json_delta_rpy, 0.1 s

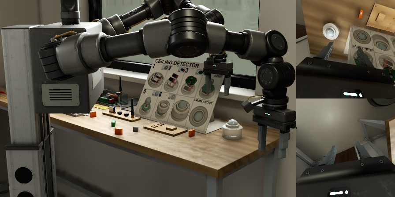R 661 -340 127, 0 0 -100, -54 84 0, 60. L 586 210 175, 0 0 -100, -74 68 0, 76. Base. Camera 352 -1422 526, -3 97 -23, 100 3 -1

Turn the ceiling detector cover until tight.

{"done": true}
